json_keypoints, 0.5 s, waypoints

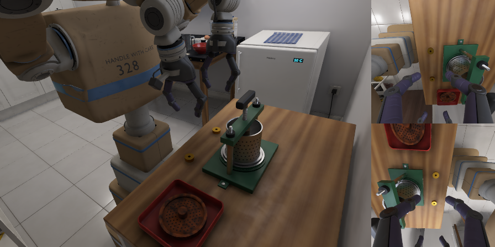R 335 -87 185, 1 17 -98, -100 1 -1, 50, tips 0 -34 146, 0 33 146. L 335 79 187, 1 -18 -98, 100 -1 1, 50, tips 0 34 146, 0 -33 147. Base. Camera 640 -469 459, -53 65 -54, 80 59 -9
{"right": {"points": [333.5, -108.0, 303.5, 369.7, -87.6, 185.6, 299.4, -86.9, 185.1], "thumb": [0.0, -33.6, 145.6], "index": [0.0, 33.3, 146.4]}, "left": {"points": [334.3, 100.0, 304.9, 370.2, 78.8, 187.0, 299.9, 79.3, 186.5], "thumb": [0.0, 33.7, 145.9], "index": [0.0, -33.2, 146.7]}, "base": [0.0, 0.0, 0.000]}

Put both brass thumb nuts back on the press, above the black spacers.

{"right": {"points": [322.6, -108.1, 175.0, 357.6, -87.5, 56.7, 287.2, -86.8, 56.9], "thumb": [0.0, -33.5, 145.6], "index": [0.0, 33.7, 146.4]}, "left": {"points": [324.5, 100.5, 176.3, 359.2, 79.2, 58.1, 288.9, 79.8, 58.2], "thumb": [0.0, 33.9, 145.8], "index": [0.0, -33.1, 146.8]}, "base": [-0.1, -0.1, 0.000]}
